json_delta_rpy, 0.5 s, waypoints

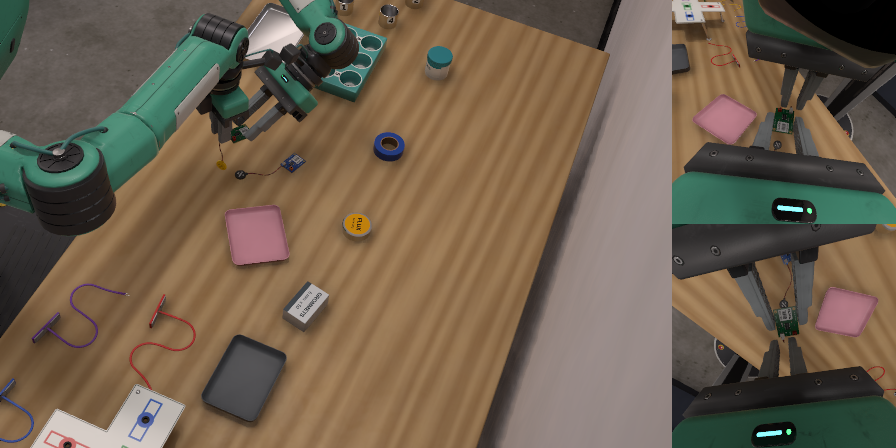R 542 18 938, 0 1 -100, 73 -69 -1, 14. L 579 44 936, -56 -61 -55, -74 67 1, 29. Camera 867 -994 2127, -6 59 -80, 97 22 9

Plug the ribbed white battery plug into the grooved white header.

{"right": {"position": {"x": -12.8, "y": -53.5, "z": 18.1}, "grip": 0.27}, "left": {"position": {"x": 0.5, "y": -0.5, "z": 0.0}, "grip": 0.13}}
